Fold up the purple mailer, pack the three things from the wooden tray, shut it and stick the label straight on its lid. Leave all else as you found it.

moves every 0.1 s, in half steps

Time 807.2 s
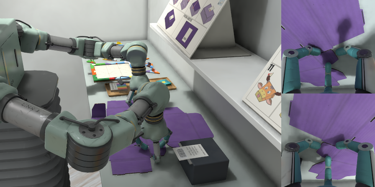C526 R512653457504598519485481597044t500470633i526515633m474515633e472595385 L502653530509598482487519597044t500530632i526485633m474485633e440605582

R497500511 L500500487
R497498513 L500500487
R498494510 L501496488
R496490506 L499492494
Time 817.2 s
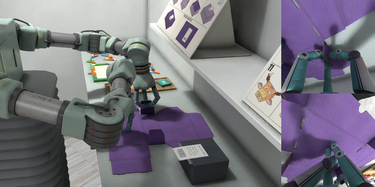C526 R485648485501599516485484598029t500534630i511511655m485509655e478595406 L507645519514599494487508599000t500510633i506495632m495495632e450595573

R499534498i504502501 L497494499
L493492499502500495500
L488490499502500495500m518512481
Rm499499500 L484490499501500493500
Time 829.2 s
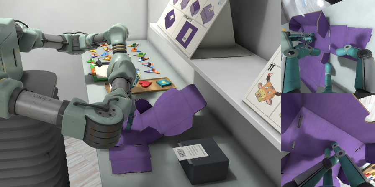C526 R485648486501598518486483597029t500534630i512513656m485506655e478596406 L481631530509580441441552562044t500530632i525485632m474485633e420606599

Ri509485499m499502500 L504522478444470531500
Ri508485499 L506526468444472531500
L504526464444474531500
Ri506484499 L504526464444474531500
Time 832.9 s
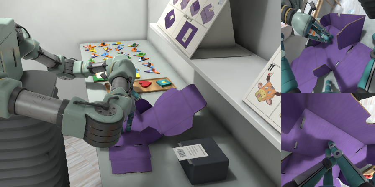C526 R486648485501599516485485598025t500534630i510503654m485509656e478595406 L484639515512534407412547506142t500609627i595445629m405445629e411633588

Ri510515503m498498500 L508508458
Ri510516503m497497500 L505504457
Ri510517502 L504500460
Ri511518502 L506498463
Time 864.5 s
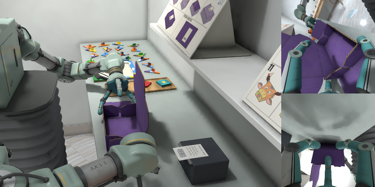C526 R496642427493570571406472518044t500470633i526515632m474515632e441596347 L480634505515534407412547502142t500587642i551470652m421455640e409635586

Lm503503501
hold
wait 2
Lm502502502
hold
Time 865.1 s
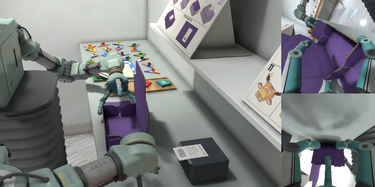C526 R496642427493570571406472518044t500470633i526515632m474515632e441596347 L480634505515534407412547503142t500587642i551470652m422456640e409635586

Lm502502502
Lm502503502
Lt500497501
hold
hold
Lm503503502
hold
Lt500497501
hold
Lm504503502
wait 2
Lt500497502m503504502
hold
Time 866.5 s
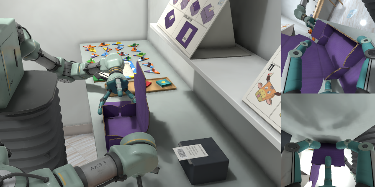C526 R496642427493570571406472518044t500470633i526515632m474515632e441596347 L480634505515534407412547502142t500587642i551470652m421455640e409635586

hold
hold
Lt500497501
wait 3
Lt500498501
hold
hold
Lt500497501m503503502
hold
hold
Lt500498501
hold
R501498506499500498500t500502499i499500500m501500500
R505502515499500494500t500506498i495497498m505497498
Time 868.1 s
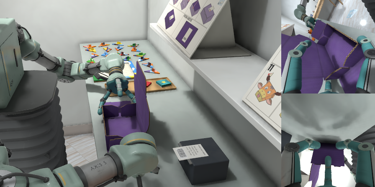C526 R496642427493570571406472518044t500470633i526515632m474515632e441596347 L480634505515534407412547502142t500587642i551470652m421455640e409635586

R512508528500500491500t500504499i497498500m503498500
R516512537498502487500t500504499i496497499m504498499
R522514543500502487500t500507497i492495496m508495496
R523514545499502485500t500500501i499499500m501499500
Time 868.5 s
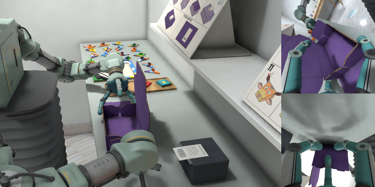C526 R499644432497571571404477519031t500476631i521512631m479512631e443598349 L480634505515534407412547502142t500587642i551470652m421455640e409635586

R519512546502500486500i502501502m498501502
R512506550508500485500t500496502
R506496555516498487500
R499486559525496487500
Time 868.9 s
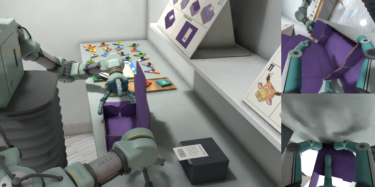C526 R501645439502569573403484518035t500474632i522512633m478513632e445601352 L480634505515534407412547502142t500587642i551470652m421455640e409635586

R496478563529494490500
R491474565532492493500
R489474566529492496500
R489474566524494499500 Lt500498500m502502502
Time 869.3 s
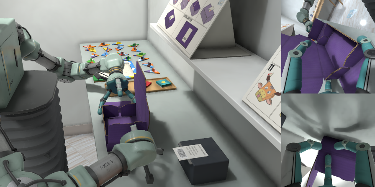C526 R501642449502556583402486512035t500474632i522513633m478513632e446606355 L480634505515534407412547502142t500587642i551470652m421455640e409635586

R488476564518496500500
R487474558513496503500
R488478551 Lm504503503
R490486546500500500500m498501501 Lt500497502
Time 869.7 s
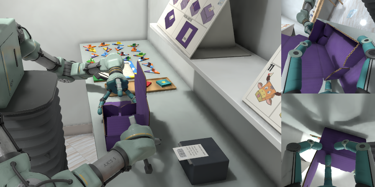C526 R499638459499549587402484508035t500474632i522513633m478513632e448610359 L480634505516534407412547502142t500587642i551470652m420454640e409635586

R491494536487504496500 Lt500496502
R491500527469510491500
R492502520451514487500 Lm505504503
R491504513436520485500 Lt500496502
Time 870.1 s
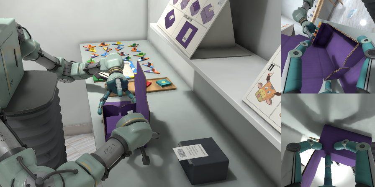C526 R498638463504559580402488513035t500474632i522512632m477512632e452606361 L480634505516534407412547502142t500587642i551470652m420454640e409635586

R490508512427524484500i500501500
R490510512418528484500 Lt500495502m506504503
R491514509413530484500m500502502
R493516508410530487500t500500501m500502502
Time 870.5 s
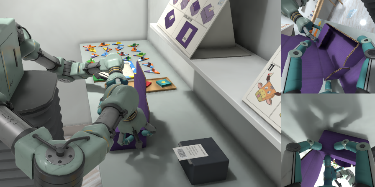C526 R497640464518585549404505527036t500474632i522512632m476512632e463595369 L480634505516534407412547503142t500587642i551470652m421455640e409635586

R494518505416528489500
R496516505425522493500t500501501
R496522500441516499500m502501501 Lt500496502
R496530497461508507500m502501500 Lm507505504
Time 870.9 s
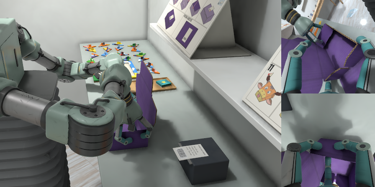C526 R497644464526596510408521535037t500474633i523512632m476514634e475584388 L480634505516534407412547502142t500585643i551470652m420454639e409635586

R499536494480504513500m503500500
R500540491494500519500i500501501m503499499 Lm508505504
R501534493502500517500 Lt500498501
Ri500501501 Lm507505504
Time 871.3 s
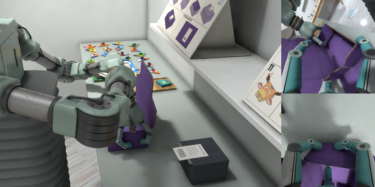C526 R497649463518598502408516534037t500474633i523513633m477515633e477585392 L480634505516534407412547502141t500585643i551470652m421454639e409635586

Rt500500499i499501500m502498499
Lt500498500m506506504
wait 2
Rm503497499 Lt500499501
hold
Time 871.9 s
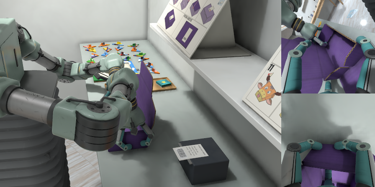C526 R497651463516599503407514534037t500474632i523513633m477514633e476586392 L480634505516534407412547502141t500586643i551470652m421455640e409635586

R498502496498500501500t500504500i494498500m501498500 Lm506505504
R499504494496500502500i495498500m500499500 Lt500497501
R499504494496500505500t500499500
Ri494497499
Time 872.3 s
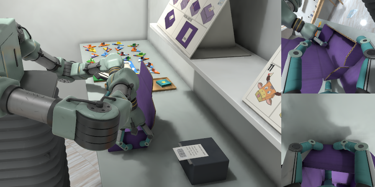C526 R497651462515599502407513534034t500477633i521511634m476514632e477586392 L480634505516534407412547502141t500586643i551470652m421455640e409635586

R499504494m500500501 Lt500498500
R501504493i494497499m500500501 Lt500499500
R500504491i494498499
Ri494498499m500500501
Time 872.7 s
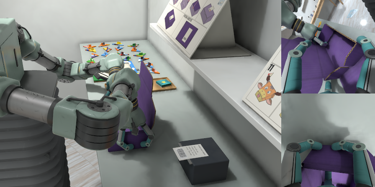C526 R497651462514599502407513534033t500474632i517508634m475515632e477586392 L480634505516534407412547502141t500586642i551470652m421455640e409635586

R500502491i494498499 Lt500498501
Ri494498499
Ri494498499m500500501
R499502494i494498499
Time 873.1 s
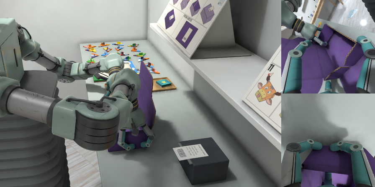C526 R497651462514599502407513534031t500474632i513506634m474515632e476586391 L480634505516534407412547502141t500586642i551470652m421456640e409635586

Ri494498499
Ri494498499m500500501
Ri493497498 Lt500497502m505504504
Ri493497498
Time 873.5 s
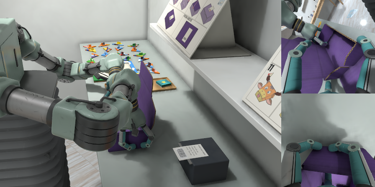C526 R497651461514599502407513534029t500474632i509504634m472516633e476586391 L480634505516534407412547502142t500587643i551470652m421455640e409635586

Rt500504499i494498496m505497498 Lm505504503
Rt500511496i487495489m514492493 Lt500496501
Rt500515492i481491481m521488487 Lt500497501
Rt500513492i480491480m522488485
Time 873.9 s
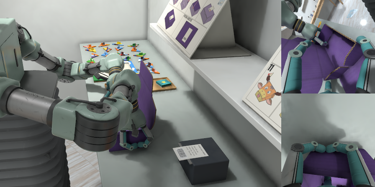C526 R497652461514599501407513534015t500485628i505497628m476511631e476586391 L480634505516534407412547502142t500586643i551470652m421455640e409635586

Rt500509495i480494484m522489486 Lt500499500
Rt500505499i485497491m515493492 Lt500498500
Rt500501501i489500496m509496496
Rt500497502i494503499m502499499 Lt500498501
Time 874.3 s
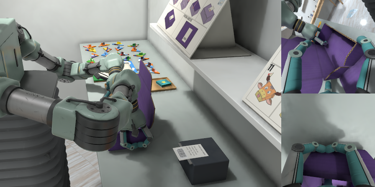C526 R497652461514599501407513534013t500485629i505497630m480512631e476586391 L480634505516534407412547502141t500586642i551470652m422455640e409635586

Rt500494503i498505501m499501501
hold
Rt500500501i494502497m503498498 Lm504504502
Rt500508496i486497490m512492493
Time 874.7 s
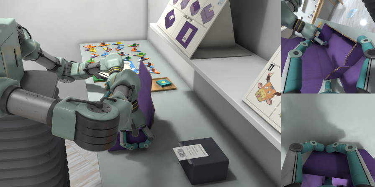C526 R497652461514599501407513534017t500481631i505498631m478513632e476586391 L480634505516534407412547502142t500587642i551470652m422456640e409635586

Rt500514491i480493482m519488486
hold
Rt500508496i484496489m515492491
Rt500504499i489499494m509495495 Lt500497501
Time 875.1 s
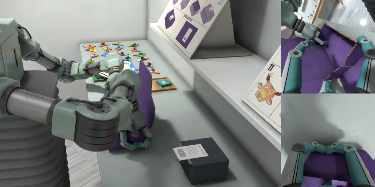C526 R497652461514599501407513534011t500486630i503497630m481510631e476586391 L480634505516534407412547502142t500587642i551470652m422456640e409635586

Rt500500501i494502499m504499499
Rt500497502i497504501m501501500
Rt500497501i497504500m501500499 Lm503503502
hold
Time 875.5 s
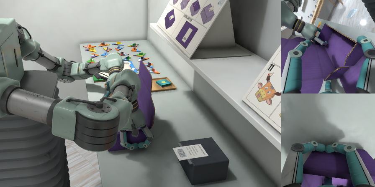C526 R497652461514599501407513534014t500483632i504498632m479512633e476586391 L480634505516534407412547502142t500587642i551470652m422456640e409635586

R497498499507498501500t500503498i492501495m507496496
R498500501522496504500t500509495i486497489m514492491e484520463
R500502500538494508500t500513491i480493481m520488485
R499502498547494508500t500510493i481494483m518490486 Lt500497502m503502503
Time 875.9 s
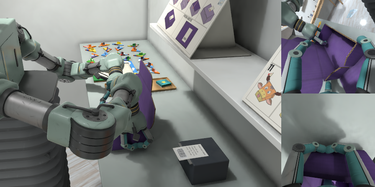C526 R497652461511599513406507533009t500487629i503497630m482510632e474588387 L480634505516534407412547502142t500587642i551470652m421456640e409635586

R499500498547494508500t500506497i485497490m513493492
R499498498544494507500t500502500i490500496m507497496
R500496500537494506500t500497502i495503500m502500498 Lm505503503
Rt500496502i497504500m502500498 Lt500497501
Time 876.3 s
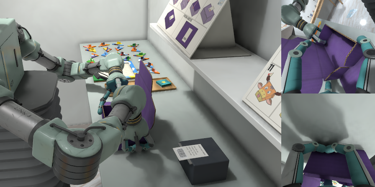C526 R497652461507594534405496531013t500485631i503497631m480512634e468595377 L480634505516534407412547502142t500587643i551470652m420454640e409635586

R498496501509498500500m502499497
R496496502490500498500i496504499 Lm505504503
R496496505475504495500t500505497i490501494m510494493
R496494505465504493500t500511493i483496487m517489487 Lt500498501
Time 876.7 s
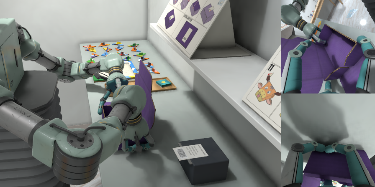C526 R497652461508595530405498532012t500485630i503497630m481511632e468595377 L480634505516534407412547502142t500587643i551470652m421455640e409635586

R496494505458506492500t500514491i479494481m521487483
R496492505451506491500t500509494i483497487m515491489
R497492504453506491500t500504498i488499493m509496495 Lt500498501
Rt500499500i493503498m503499499
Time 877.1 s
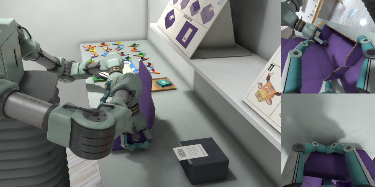C526 R497652461513599506406510534008t500486630i502497631m484509631e475588387 L480634505516534407412547502142t500588642i551470652m421455640e409635586

Rt500497501i497505500m499501501 Lt500498500
R497494499492502497500 Lm505504502
hold
Rt500504497i490500493m506496496
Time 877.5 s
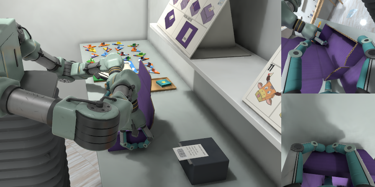C526 R497652461514599501407513534012t500483631i504499632m482511632e476586391 L480634505516534407412547502142t500588642i551470652m422456640e409635586

Rt500510494i483495486m513492491 Lt500497501
Rt500514492i479492480m518489486 Lm503502502
Rt500509495i482494484m515491489 Lt500497502
Rt500505497i486497490m510495494 Lt500496502
Rt500501499i491501495m505498497
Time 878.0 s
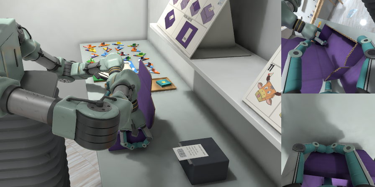C526 R497652461514599501407513534007t500487630i502497631m484508631e476586392 L480634505516534407412547502142t500587642i551470652m421455640e409635586

R499496498t500496501i496504499m500501500
Ri497504499m499501500
hold
Rt500503499i492501495m505497497 Lt500496502m503503503
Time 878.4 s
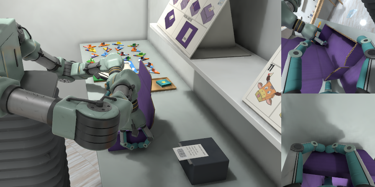C526 R497652461514599501407513534011t500483631i503498632m482511631e476586391 L480634505515534407412547503142t500587642i551470652m422455640e409635586

Rt500509495i484496488m513492492
Rt500514491i479492480m519489486 Lm503503503
Rt500510494i482494484m515491489
Rt500505497i487498490m510495494
Rt500501499i491501495m505498497
Rt500497502i497504500m500501501 Lm505504503
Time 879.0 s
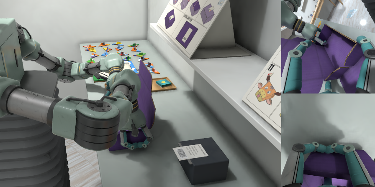C526 R497652461514599501407513534008t500486630i502497631m484509631e476586391 L480634505516534407412547502142t500586643i551470652m420454640e409635586

Rt500497501i497505499
hold
Rt500503498i491501494m505497496 Lt500497501m505504503
Rt500509494i484496486m513492490
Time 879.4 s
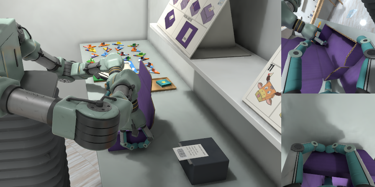C526 R497652461514599501407513534010t500484631i503499632m483510632e476586391 L480634505515534407412547503142t500587643i551470652m421455640e409635586

R498498501504498500500t500514491i479492479m518489485
R498500501520496503500t500509494i482494484m515491489
R498500501535494507500t500505497i486498490m510495494
R500500500545494509500t500500499i491501495m505498497
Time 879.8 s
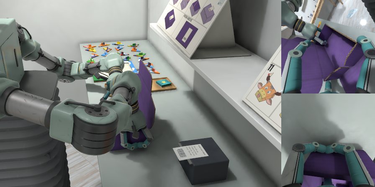C526 R497652461513599508406509534007t500487630i502497631m484508631e475588388 L480634506516534407412547502142t500587642i551470652m421455640e409635586

R499500498547494508500t500496502i497505500m500501501
R499500498544494507500m500501500
R499498498539494507500 Lm505504503
R498498501529496503500t500502499i492502496m506496496
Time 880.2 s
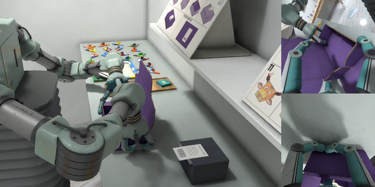C526 R497652461508595531405497532012t500483631i503498632m481511633e468595377 L480634505516534407412547502142t500587642i551470652m421455640e409635586

R498498501514498502500t500509494i484497488m514492490
R496496502495500498500t500514490i479493480m520488483
R497496504480502497500t500511493i482495484m517490486
R496494505468504494500t500505497i487499491m512494492
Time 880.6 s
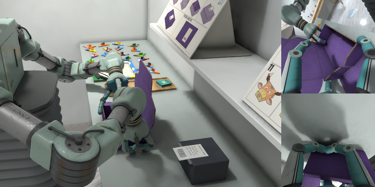C526 R497652461507594533405496531009t500486629i502497630m482509632e468596376 L480634505516534407412547502142t500587642i551470652m421455640e409635586

R496494505460506491500t500501500i492502496m507497496 Lt500496502
R496492505453506491500t500496502i497505501m501501500
R496492505451506491500i497505500
R497492504462504492500i496505499
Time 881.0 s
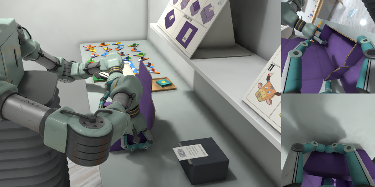C526 R497652461512599511406507534011t500483631i503498632m483510632e474589386 L480634505516534407412547502142t500587643i551470652m421455640e409635586

R498494501t500503498i491502495m505497497 Lm505504502
Rt500510494i484496487m512492491 Lt500496501
Rt500515491i478492479m518489486 Lm505504502
Rt500512493i480493480
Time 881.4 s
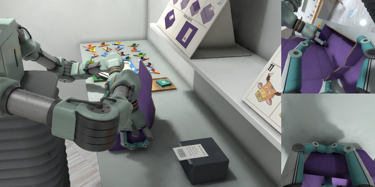C526 R497652461514599502407513534007t500486630i502497631m484509630e476586391 L480634505516534407412547502141t500586642i551470652m422456640e409635586

Rt500507496i484496487m513493492
Rt500502498i489500492m508496496
Rt500498500i494503497m502499499 Lm504503503
Rt500496501i497505499m499501500 Lt500496502
Rm499501500 Lm503503503
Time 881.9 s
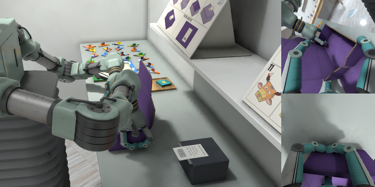C526 R497652461514599501407513534010t500484631i503498632m483510631e476586391 L480634505516534407412547502142t500586642i551470652m422455640e409635586

Rt500499500i495503497m502499499
Rt500507496i486497490m510494494
Rt500513491i480493481m517489487 Lm504504503
Rt500513492i479493480m517490487
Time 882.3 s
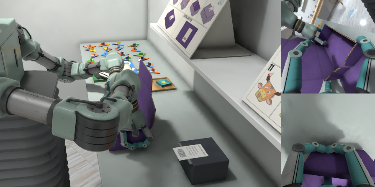C526 R497652461514599501407513534007t500486630i502497631m484508630e476586391 L480634505516534407412547502142t500586643i551470652m421455640e409635586

Rt500507496i484496487m512493492 Lt500496502
Rt500503498i489500492m508497496
Rt500499500i494503497m502500499
Rt500496502i497505500m499501501
hold
Rt500499501i495503498m501500500
